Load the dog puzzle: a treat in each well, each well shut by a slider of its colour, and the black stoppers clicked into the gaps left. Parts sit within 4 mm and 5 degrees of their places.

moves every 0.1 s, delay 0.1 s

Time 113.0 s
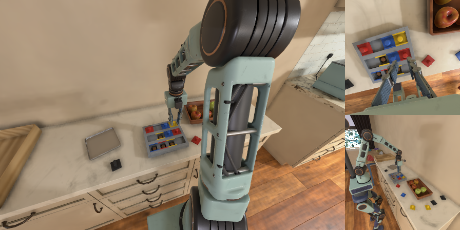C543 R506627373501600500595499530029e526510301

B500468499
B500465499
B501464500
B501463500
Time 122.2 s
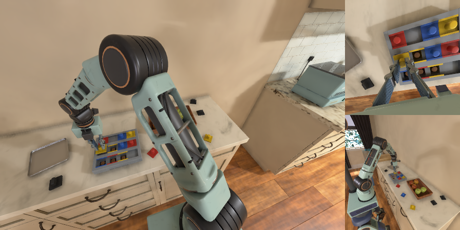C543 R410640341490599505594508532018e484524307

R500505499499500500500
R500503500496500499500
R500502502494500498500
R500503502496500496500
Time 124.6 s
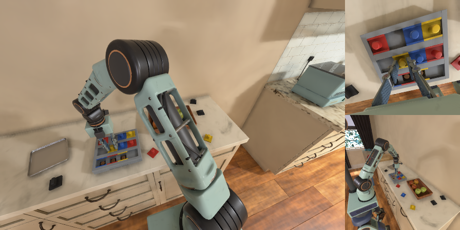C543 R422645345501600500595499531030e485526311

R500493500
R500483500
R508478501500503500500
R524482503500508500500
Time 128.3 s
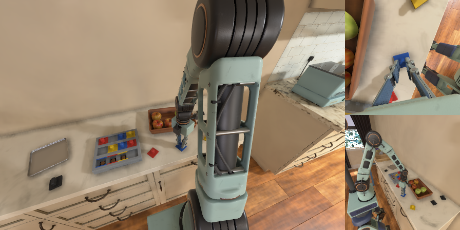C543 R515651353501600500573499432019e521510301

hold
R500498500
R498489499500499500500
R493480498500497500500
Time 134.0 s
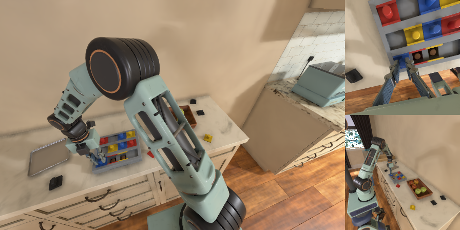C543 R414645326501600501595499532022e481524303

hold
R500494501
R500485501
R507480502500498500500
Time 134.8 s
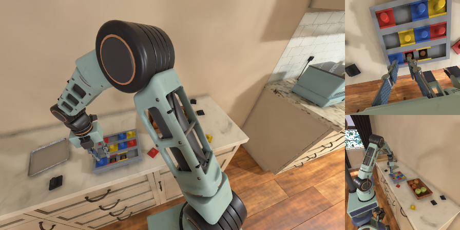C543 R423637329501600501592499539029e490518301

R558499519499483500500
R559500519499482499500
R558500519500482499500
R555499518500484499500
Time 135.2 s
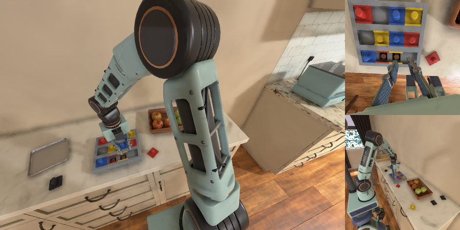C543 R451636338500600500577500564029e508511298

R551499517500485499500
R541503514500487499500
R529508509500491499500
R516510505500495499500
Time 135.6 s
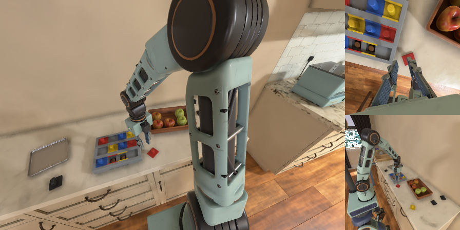C543 R469637344500600500563500578029e515509296

R506510502
R501507501
hold
hold
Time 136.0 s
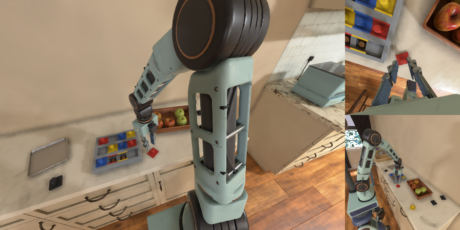C543 R474641345501600500559500580029e516510298

hold
R503509497
R506519494500499500500
R505524495
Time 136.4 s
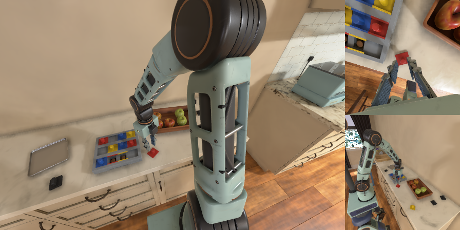C543 R475645344501600500559499581029e515510300

R502522499
R500515500
R500506500500500500480
R500501500
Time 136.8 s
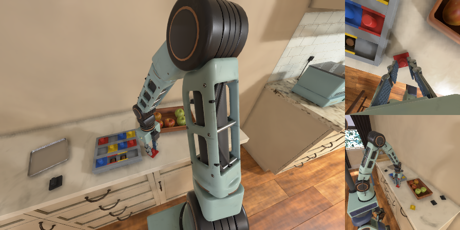C543 R475651343501600500559500581029e513512304

hold
hold
hold
hold
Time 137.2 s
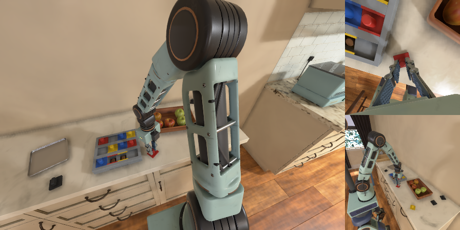C543 R475651343501600500559500581018e513513305

R500498500
R500487500
R497474499501502500500
R484462496502512500500
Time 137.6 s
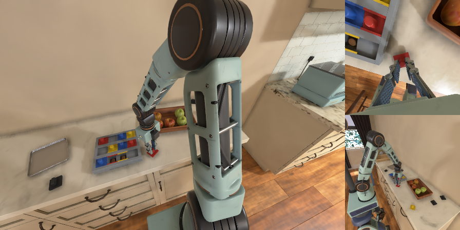C543 R475647343501600500559499581018e514512303

R468459491504523499500
R454469488505532498500
R449485486506536498500
R458499489505529499500e478507507
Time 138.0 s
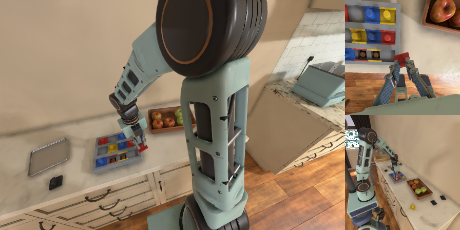C543 R460633340504600507585493553018e511508292

R473508493503518499500
R488509498501510500500
R496507500
R500504500
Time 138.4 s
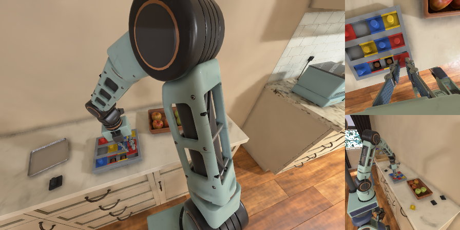C543 R450636337508599509595490530018e503511295

hold
hold
hold
R500505500
R500511500500499500500
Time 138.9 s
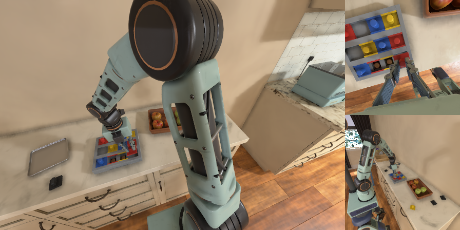C543 R450636337507599509595490530018e503511295

R500513500
R500511500
R500507499
R500504498
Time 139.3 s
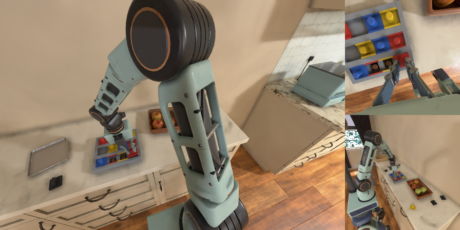C543 R450641337507599509594490531018e501512298

R500503500497500499500
R499503502493500499500
R499504502494501501500
R500504501497501503500
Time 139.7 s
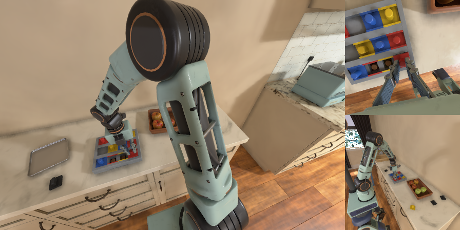C543 R450642337508600505594491532018e500514301

R501505500498500505500
R502507501498500506500
R502504501499500504500
hold
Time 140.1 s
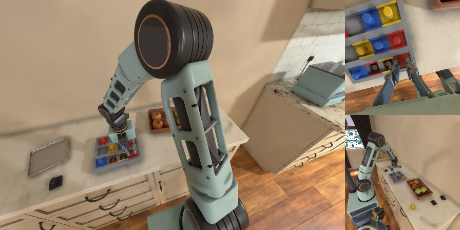C543 R450645338502600501595498531018e503514303

R500502500
hold
R499502500
R494501498
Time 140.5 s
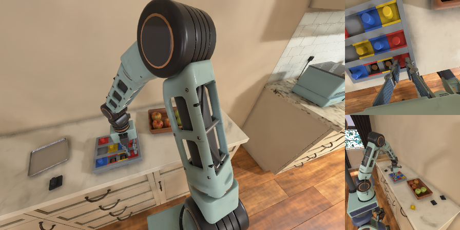C543 R451645338501600500595499531018e503514303

R487501496
R478501492
R471501490
R466501489
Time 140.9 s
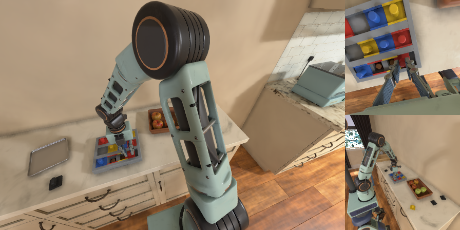C543 R444645335501600500595499531018e498516304

R465501489
R469501490
R474501491
R483501494
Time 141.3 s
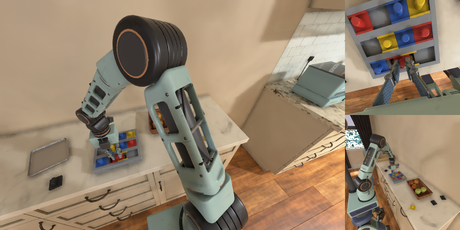C543 R430645331501600500595499531018e491519304

R491501497
R497501499
hold
hold
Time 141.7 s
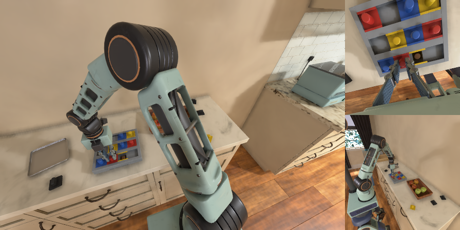C543 R426645330501600500595499531018e489520304

R500501500500500500511
hold
hold
hold
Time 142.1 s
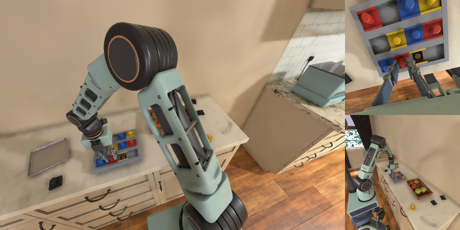C543 R426645330501600500595499531029e489520304

R500494500
R500484500
R508479503500498500500
R521481507500496500500
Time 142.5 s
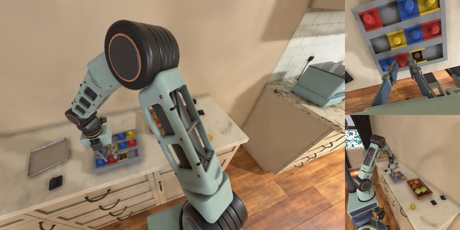C543 R426642330501600500595499531029e491519303

R537488511500494500500
R550495515500491500500
R557499518500489500500
R559500519500489500500
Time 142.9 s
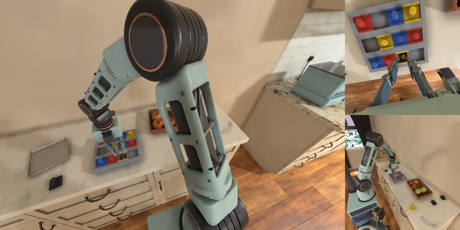C543 R441636334500600501592499540029e501513300

R561500519500489499500
R560499518500489499500
R561499518500489499500
R561500518500489499500
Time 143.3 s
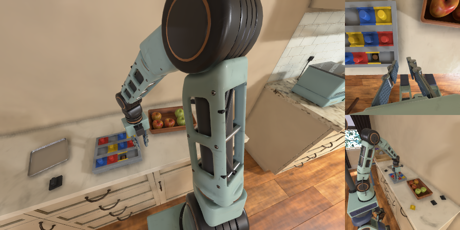C543 R471636343500600501582500557029e516508294

R561500519500489499500
R560500519500489499500
R560500518500489499500
R560499518500489499500
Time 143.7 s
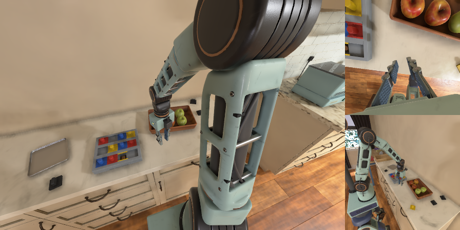C543 R497636351500600500572500569029e524507292

R561499519500489499500e520502505
R561500519500489499500
R562500519500489499500
R560500518500489499500
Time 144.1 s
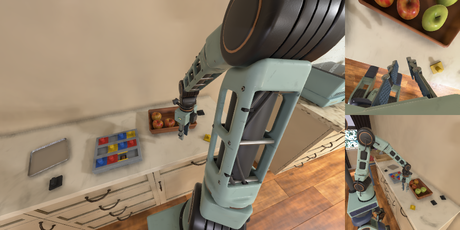C543 R521636358499600500561501579029e531507293

R558500517501489499500
R554500516501490499500
R544502513500492499500
R531508510500495499500
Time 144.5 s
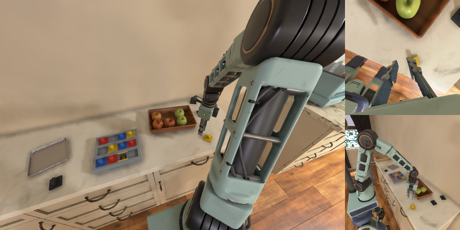C543 R546636365499600500548501588029e540510298

R518511506501497499500
R507510502
R500506500
R499503500500500499500
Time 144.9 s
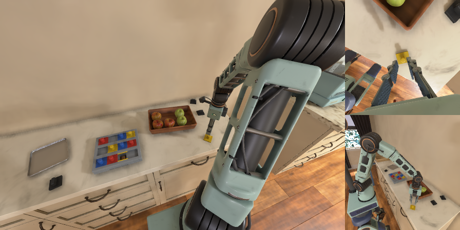C543 R555640368500600500543500590029e545513302

hold
hold
R503510499500501500500
R506520498
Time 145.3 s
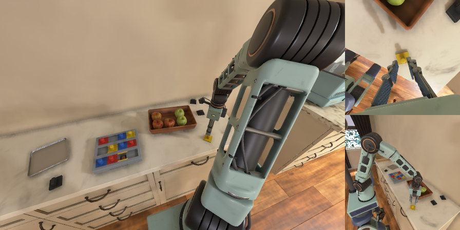C543 R555640368500600500543500590029e545513302

R505524498500501500500
R502522499
R499514500
R500506501500500500480
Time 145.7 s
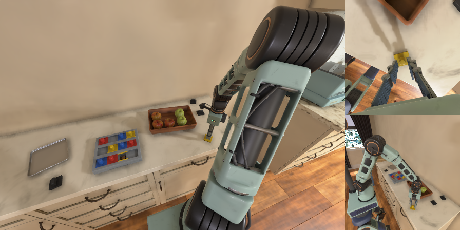C543 R557650367500600500544500590029e547516307

hold
R500500500
hold
hold
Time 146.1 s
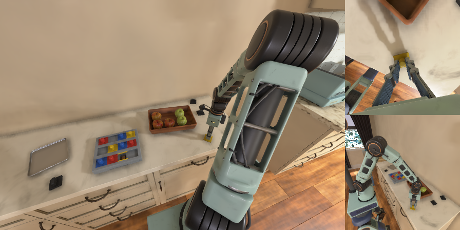C543 R557651367500600500544500590019e548517308

hold
R500498500
R498489499
R493481498500501500500
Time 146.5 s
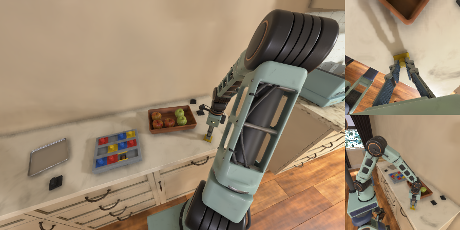C543 R556651367500600500544500590018e548517308

R477481493501505500500
R459487488501509500500
R446490485501511500500
R440491483502513500500
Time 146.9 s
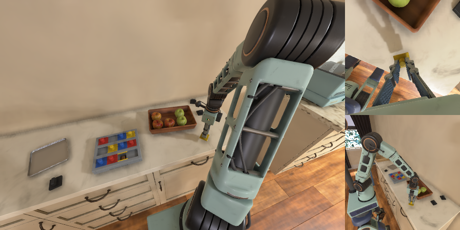C543 R544643363501600501552498585018e538511300

R438492482502513501500
R437492482501513501500
R438492482501514501500
R438492482501514501500
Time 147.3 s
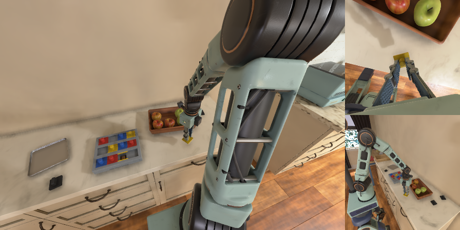C543 R520640357502600504566496575018e529507294

R437491482502513501500
R438492482502513501500
R438492482501513501500
R438492482501514500500
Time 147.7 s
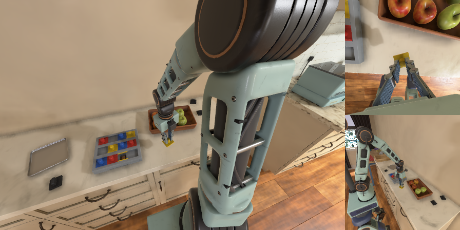C543 R493636349503600507580493560018e520506288

R438492482501514500500
R438493482501513500500e482505510
R444495484501512500500e482506512
R452497487501511500500
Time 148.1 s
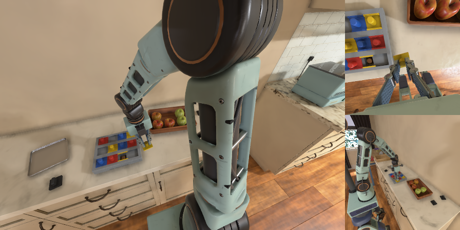C543 R466633342506599509590491542018e512507291

R467503490501507501500
R481510494501504501500
R492510498
R497507500
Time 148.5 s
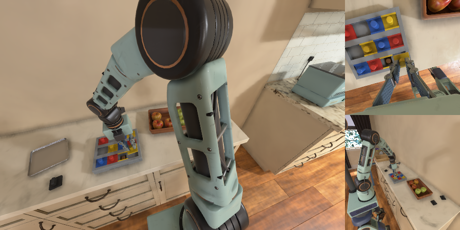C543 R451634337507599510594490531018e505510295

hold
R501501500
hold
hold
